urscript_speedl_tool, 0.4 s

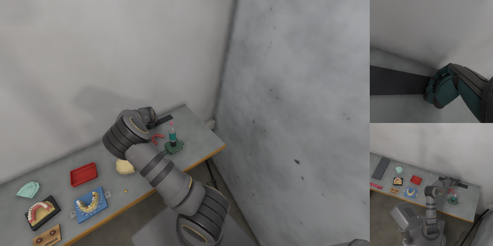R -171 686 609, 0 100 -1, 6 1 100, 0, tips 15 31 91, 17 45 92, 6 37 58. Base. Head -39 48. Camera 688, 0 74 67, 100 0 0

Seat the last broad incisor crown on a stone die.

speedl(in_tool([-0.002, -0.001, -0.013, 0.00, 0.00, 0.00]), a=5)
rq_move(254)
set_thumb([0.000, 0.000, 0.000])
set_index([0.000, 0.000, 0.000])
set_middle([0.000, 0.000, -0.006])
set_base([0.000, 0.000, 0.000])
set_head([0.00, 0.00])
